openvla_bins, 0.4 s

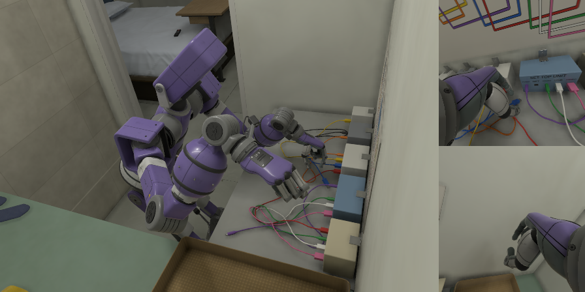R 167 112 737, 53 78 33, 48 6 -88, 10, tips 17 29 107, 18 65 108, 7 43 74, -10 41 66. L 362 73 1272, 16 92 36, -99 14 6, 17, tips 15 -25 124, 15 -69 125, 6 -44 74, -10 -40 66. Base. Camera 1015, -15 -77 -62

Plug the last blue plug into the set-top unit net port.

128 128 128 128 128 128 27 128 128 128 128 128 128 128 128 128 128 128 128 158 152 148 161 118 118 45 128 128 128 128 128 128 128 128 128 128 128 128 128 128 128
